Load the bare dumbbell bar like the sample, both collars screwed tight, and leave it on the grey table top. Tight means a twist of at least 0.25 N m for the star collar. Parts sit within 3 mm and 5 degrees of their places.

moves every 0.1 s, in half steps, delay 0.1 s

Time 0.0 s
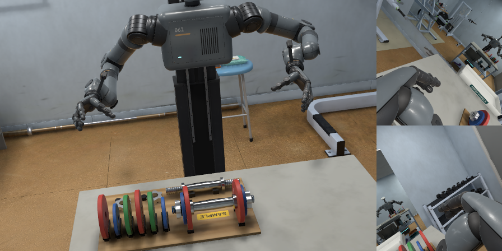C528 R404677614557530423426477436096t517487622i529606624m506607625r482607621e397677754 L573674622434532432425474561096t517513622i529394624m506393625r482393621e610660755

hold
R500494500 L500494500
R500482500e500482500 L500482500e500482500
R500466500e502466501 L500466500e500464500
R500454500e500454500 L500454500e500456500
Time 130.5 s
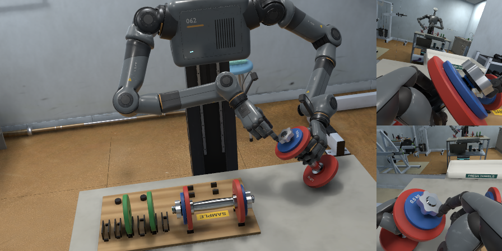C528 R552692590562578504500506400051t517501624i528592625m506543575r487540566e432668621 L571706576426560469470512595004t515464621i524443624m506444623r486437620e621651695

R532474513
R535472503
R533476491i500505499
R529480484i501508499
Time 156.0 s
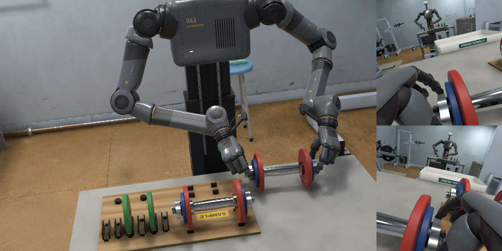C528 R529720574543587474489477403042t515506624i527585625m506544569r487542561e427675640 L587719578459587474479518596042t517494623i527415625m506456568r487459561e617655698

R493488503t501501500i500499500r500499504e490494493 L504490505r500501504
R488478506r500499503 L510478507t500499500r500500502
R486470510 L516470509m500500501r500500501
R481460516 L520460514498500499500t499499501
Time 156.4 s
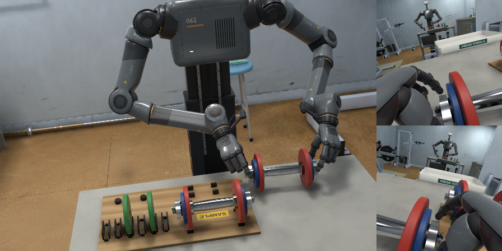C528 R528717575543587474489477403042t516506624i527586625m506544574r487541566e425674640 L588717579459587474479518596043t517494623i527414625m506456574r487460566e619653699

R475452519499500502500 L521454522
R470444525497500500500 L523444531496498499500
R468442531496500499500e464484513 L522440535493500500500
R469442534496500499500e464482513 L522442538490500500500
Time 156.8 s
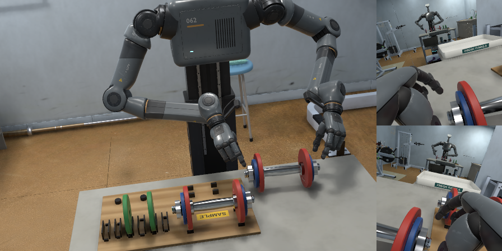C528 R523708579543587474489476403042t516506624i527586625m506544574r487540566e419672642 L593707583460587472478520596042t517493624i527414625m506456574r487460566e622644704

R471446531497500500500e468484514 L522448535490500500500
R479460522497500500500e479488512 L516460526493500500500
R488474514e487492508 L510474517
R494488505e495496504 L505488506
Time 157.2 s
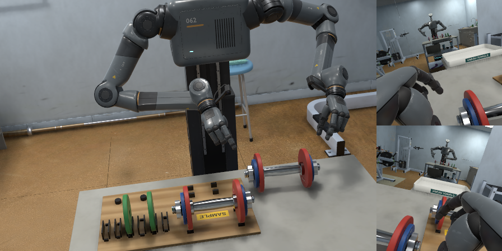C528 R517696585543586471489473404042t516506624i527586625m506544574r487540566e412669645 L597695590460585467479526594042t516493624i527414625m506456574r487460566e622634713

Re497500500
R500502500
hold
hold
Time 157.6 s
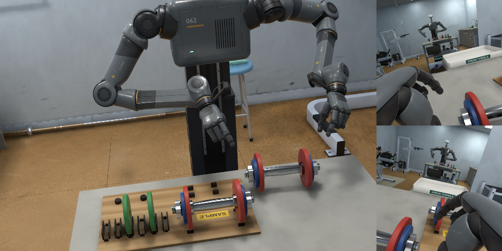C528 R516695586543586471489473404042t516506624i527586625m506544574r487540566e411668646 L597694591460585467479527594042t516493624i527414625m506456574r487460566e623632714

hold
hold
hold
hold
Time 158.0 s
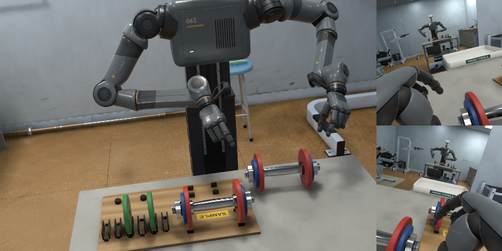C528 R516695586543586471489473404042t516506624i527586625m506544574r487540566e411668646 L597694591460585467479527594042t516493624i527414625m506456574r487460566e623632714

hold
hold
hold
hold
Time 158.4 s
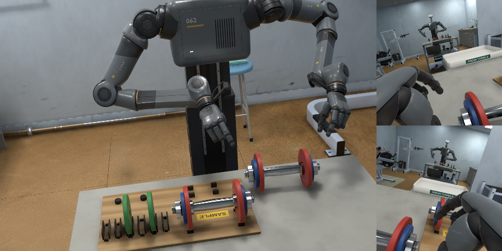C528 R516695586543586471489473404042t516506624i527586625m506544574r487540566e411668646 L597694591460585467479527594042t516493624i527414625m506456574r487460566e623632714

done
